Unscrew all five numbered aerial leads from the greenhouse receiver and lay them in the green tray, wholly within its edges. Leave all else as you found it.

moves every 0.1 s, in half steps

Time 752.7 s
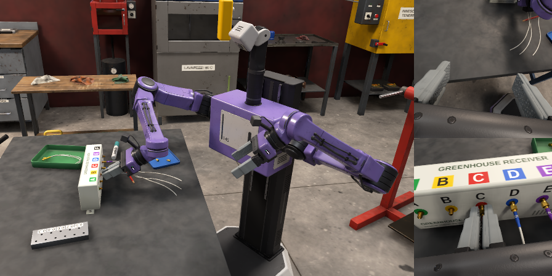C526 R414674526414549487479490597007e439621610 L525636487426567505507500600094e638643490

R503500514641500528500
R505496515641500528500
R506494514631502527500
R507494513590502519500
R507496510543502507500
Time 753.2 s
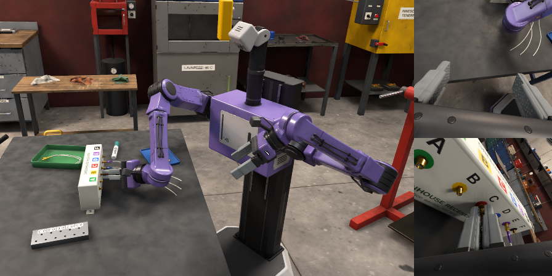C526 R414673528405519526492408539007e461613583 L525636486426567505507500600094e638642490

R505496510
hold
R499502499 L500502497
R501502496
R510496498489500497500
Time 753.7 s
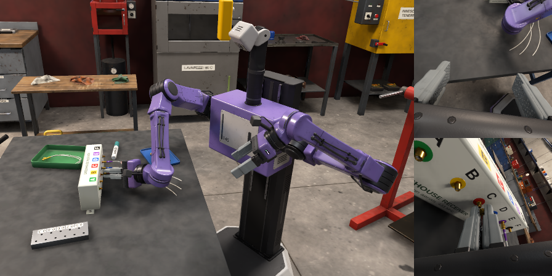C526 R415673529406519527492407537007e462613582 L525636487426567505507500600094e638643490

R518490504476500494500
R517476505464502491500 L501498501
R509464503460504490500
R500458500459504488500
R499456499459504486500
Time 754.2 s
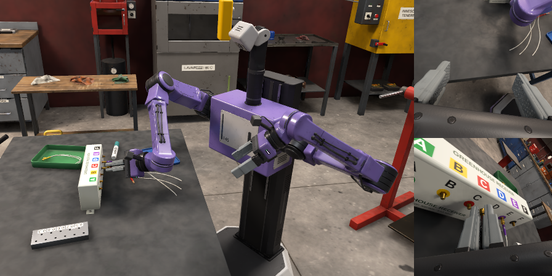C526 R417666529408533521486422562007e458608589 L526636487426567505507500600094e638643490

R496454502459504486500e465488555
R492450503460504487500e465492558
R483446509460506487500 L499500501
R476444513460506484500
R467438518460504484500
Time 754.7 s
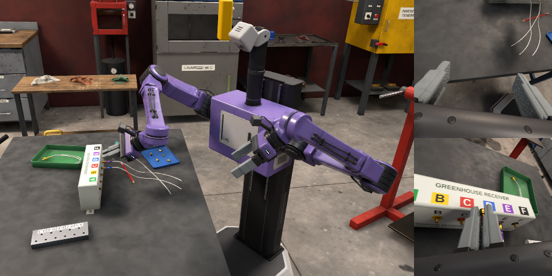C526 R414654530414549511481448583007e450606603 L525636487426567505507500600094e638643490

R458432524461504483500
R450426530461504483500
R447424533461504480500
R444422533461504480500
R449428531464504483500
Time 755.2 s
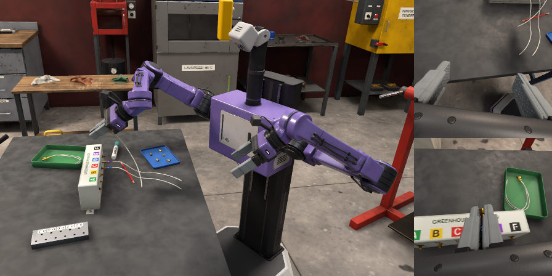C526 R403637537422563496479479595007e442607621 L525636487426567505507500600094e638643490

R464450521476504488500
hold
R497494500497500500500
hold
R501500499
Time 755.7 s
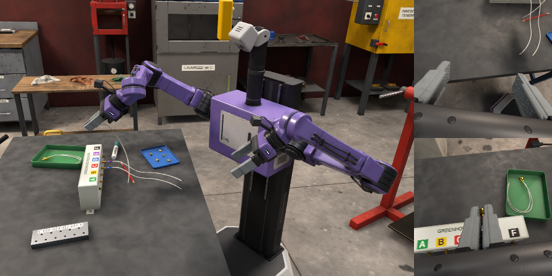C526 R400633539424565492479487597007e441608627 L525636487426567505507500600094e638643490

hold
R499494501
R494456503496500502500
R490410505492502503500
R486380512487504505500
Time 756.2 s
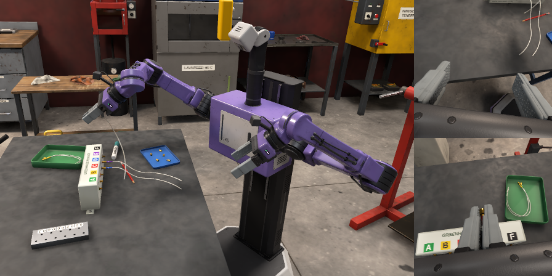C526 R398623539424564490480490597007e442606627 L525636487426567505507500600094e638643490

R481374518486506506500
R470376526486510509500
R461382535486512509500 L500500500
R450396547486516509500
R441410557485520508500
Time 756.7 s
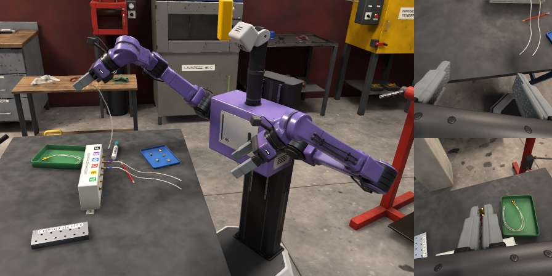C526 R390597547420559491489500599007e447598628 L525636487426567505507500600094e638643490

R427432569485526508500
R417452576485530508500
R408474583483532509500
R402490586483534509500
R399504586480534509500
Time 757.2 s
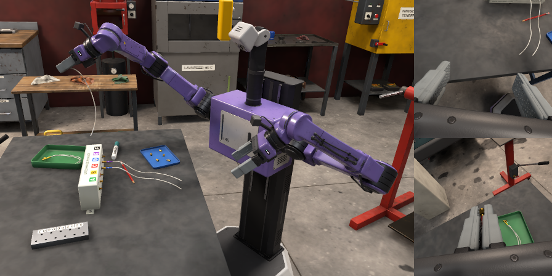C526 R370588565416553503512514598007e447598630 L525636487426567505507500600094e638643490

R399516584480536509500
R399528578482536510500
R400536571483536512500
R401546564482536513500
R403556559481536515500
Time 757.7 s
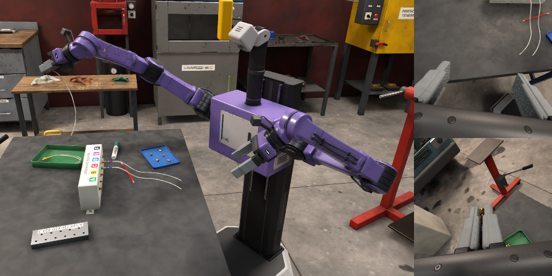C526 R347596582415548520537530588007e443605630 L525636487426567505507500600094e638643490

R408564554483536515500
R418572543485534513500
R436578530488530510500
R455582515490524507500 L500500500
R479584499496516502500
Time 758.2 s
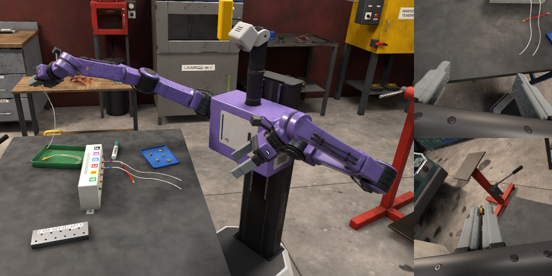C526 R332613590418545535554542573007e439614622 L525636487426567505507500600094e638643490

R500588486498510496500
R519590474503502489500
R534594466505496483500e486526520
R543600461509488479500
R544606456509482476500
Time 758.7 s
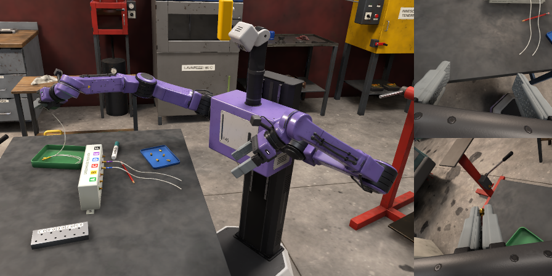C526 R337634583422551536556533576007e436620624 L525636487426567505507500600094e638643490

R534614458511474474500
R523620458511470474500
R512622461511466474500
R502620463511464477500
R495616470512462478500
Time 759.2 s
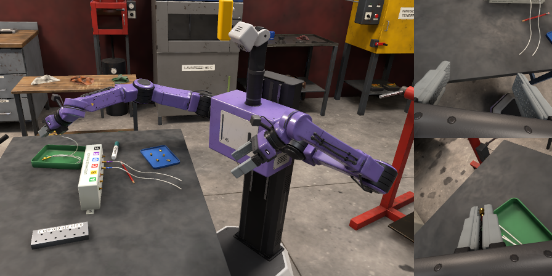C526 R341661574426563522541516590007e433628628 L525636487426567505507500600094e638643490

R494612478514462480500
R497604486516464480500
R501592490519468482500
R503560494514478488500
R503528497508490494515
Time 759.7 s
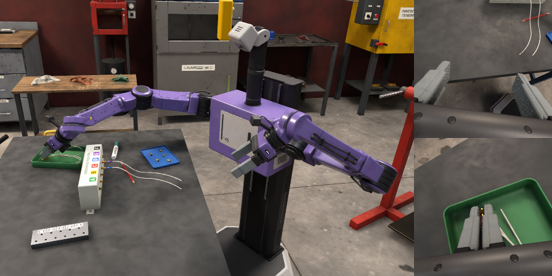C526 R340681571430571514520500598010e432636628 L525636487426567505507500600094e638643490

R501504499
hold
hold
hold
R500500500
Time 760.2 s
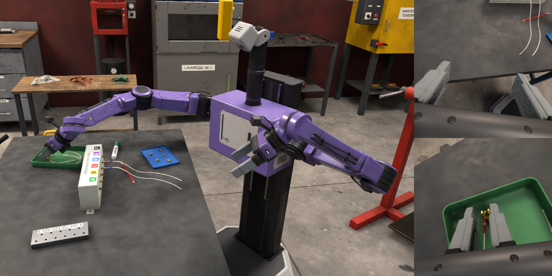C526 R341682571431571514519499598022e432636628 L525636487426567505507500600094e638643490

hold
hold
R508468500
R518436504499498501503
R529412510499496504500
